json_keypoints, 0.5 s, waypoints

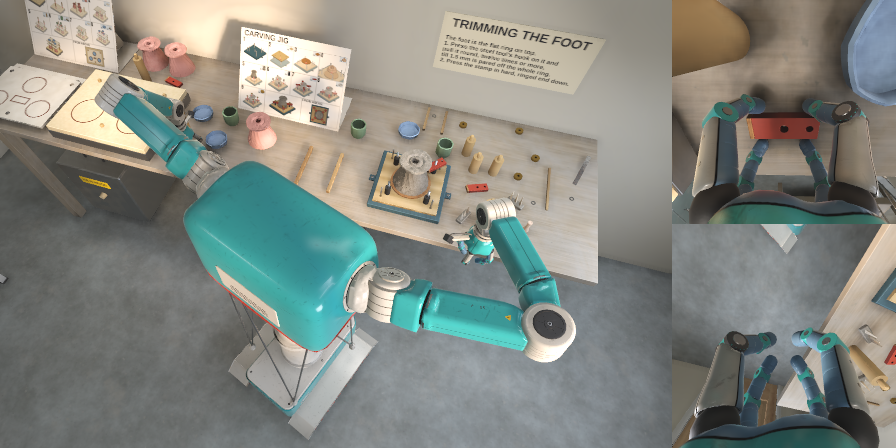R 351 -374 189, 0 0 -100, 100 -7 0, 27, tips 0 -20 123, 21 0 123, 0 20 123, -20 0 123. L 213 677 12, 0 1 -100, 91 -42 -1, 58, tips 0 35 123, 35 0 123, 0 -36 123, -36 0 123. Base. Camera -306 -407 1256, 41 31 -86, 60 -80 0
{"right": {"points": [350.4, -373.7, 308.7, 327.3, -372.2, 188.6, 374.3, -375.4, 188.7], "thumb": [0.0, -20.3, 122.6], "index": [20.6, 0.0, 123.1], "middle": [0.0, 20.3, 123.0], "ring": [-20.2, 0.0, 122.9]}, "left": {"points": [213.9, 676.2, 132.0, 248.9, 661.0, 11.8, 178.0, 693.4, 12.3], "thumb": [0.0, 35.4, 123.0], "index": [35.4, 0.0, 123.0], "middle": [0.0, -36.0, 122.9], "ring": [-35.5, 0.0, 122.6]}, "base": [0.0, 0.0, 0.000]}

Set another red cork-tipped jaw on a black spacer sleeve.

{"right": {"points": [351.1, -372.7, 308.7, 327.7, -371.3, 188.7, 374.9, -374.5, 188.8], "thumb": [0.0, -20.1, 122.6], "index": [20.1, 0.0, 123.0], "middle": [0.0, 20.0, 123.0], "ring": [-19.9, 0.0, 122.9]}, "left": {"points": [214.5, 676.1, 129.0, 238.5, 665.9, 8.7, 189.0, 688.5, 9.2], "thumb": [0.0, 23.4, 123.0], "index": [23.4, 0.0, 122.9], "middle": [0.0, -24.0, 122.9], "ring": [-24.5, 0.0, 122.6]}, "base": [0.2, 0.0, 0.000]}
